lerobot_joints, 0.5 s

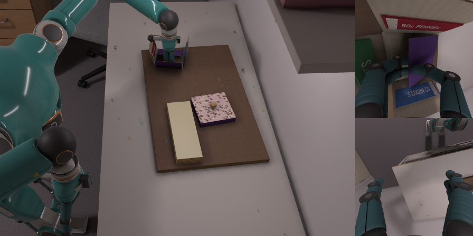R joints 61 122 -5 120 130 -100 -50, 336 -351 265, 0 0 -100, 0 100 0, 126, tips 0 -75 146, 12 74 147, -12 74 147. L joints 86 99 -67 106 -99 87 123, 465 493 44, 0 32 -95, -2 95 32, 0, tips 0 5 121, 12 -8 133, -12 -8 134. Torso joints 380. Base. Camera 584 -793 1106, -4 66 -75, 99 10 4
{"right_j1.pos": 61.0, "right_j2.pos": 122.5, "right_j3.pos": -5.3, "right_j4.pos": 119.6, "right_j5.pos": 130.0, "right_j6.pos": -99.8, "right_j7.pos": -50.3, "right_grip.pos": 100, "right_thumb_x.pos": 0.0, "right_thumb_y.pos": -74.9, "right_thumb_z.pos": 145.6, "right_index_x.pos": 11.5, "right_index_y.pos": 73.6, "right_index_z.pos": 146.7, "right_middle_x.pos": -11.5, "right_middle_y.pos": 73.6, "right_middle_z.pos": 146.7, "left_j1.pos": 86.0, "left_j2.pos": 98.9, "left_j3.pos": -66.8, "left_j4.pos": 106.5, "left_j5.pos": -98.8, "left_j6.pos": 86.8, "left_j7.pos": 123.0, "left_grip.pos": 0, "left_thumb_x.pos": 0.0, "left_thumb_y.pos": 4.5, "left_thumb_z.pos": 121.3, "left_index_x.pos": 11.5, "left_index_y.pos": -8.1, "left_index_z.pos": 133.1, "left_middle_x.pos": -11.5, "left_middle_y.pos": -7.7, "left_middle_z.pos": 133.5, "t1.pos": 379.7, "forward.pos": 0.0, "left.pos": 0.0, "turn_left.pos": 0.0}

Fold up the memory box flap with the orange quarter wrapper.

{"right_j1.pos": 60.8, "right_j2.pos": 122.4, "right_j3.pos": -5.1, "right_j4.pos": 119.5, "right_j5.pos": 129.9, "right_j6.pos": -99.8, "right_j7.pos": -50.3, "right_grip.pos": 100, "right_thumb_x.pos": 0.0, "right_thumb_y.pos": -74.9, "right_thumb_z.pos": 145.6, "right_index_x.pos": 11.5, "right_index_y.pos": 73.6, "right_index_z.pos": 146.8, "right_middle_x.pos": -11.5, "right_middle_y.pos": 73.6, "right_middle_z.pos": 146.8, "left_j1.pos": 86.3, "left_j2.pos": 104.7, "left_j3.pos": -64.2, "left_j4.pos": 95.1, "left_j5.pos": -85.3, "left_j6.pos": 84.9, "left_j7.pos": 105.4, "left_grip.pos": 0, "left_thumb_x.pos": 0.0, "left_thumb_y.pos": 4.9, "left_thumb_z.pos": 126.2, "left_index_x.pos": 11.5, "left_index_y.pos": 1.1, "left_index_z.pos": 126.3, "left_middle_x.pos": -11.5, "left_middle_y.pos": 1.2, "left_middle_z.pos": 126.9, "t1.pos": 379.7, "forward.pos": -0.1, "left.pos": 0.1, "turn_left.pos": 0.0}
